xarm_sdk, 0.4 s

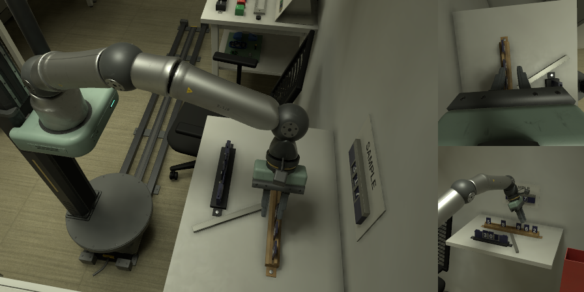R 715 -272 101, 0 -43 -90, -100 -1 1, 26. Base. Camera 650 -625 785, -10 60 -79, 99 17 0
arm.set_servo_cartesian([715.2, -272.1, 100.9, 179.5, -25.8, -89.0])
arm.set_gripper_position(197)
base.move(0.0, 0.0, 0.0)

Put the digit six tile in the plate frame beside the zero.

arm.set_servo_cartesian([731.8, -289.7, 72.3, 180.2, -26.5, -89.5])
base.move(0.0, 0.2, 0.0)
